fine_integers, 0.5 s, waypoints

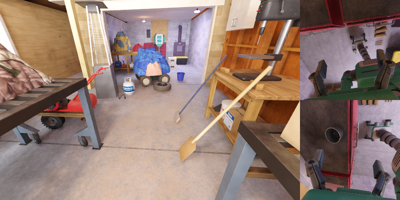R 467 -204 1408, 16 13 -98, -95 28 -12, 116. L 438 183 1471, 0 0 -100, 0 -100 0, 116. Base. Camera -8389 519 1344, 90 1 -43, 0 -100 -2
46716,-20359,140775,-17734,23393,130,11600,43776,18303,147068,31398,1,-26,11599,0,0,0

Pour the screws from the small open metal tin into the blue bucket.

52117,-23632,132688,-10643,23547,2064,11600,43793,17960,147105,31409,0,-22,11600,5,-12,0
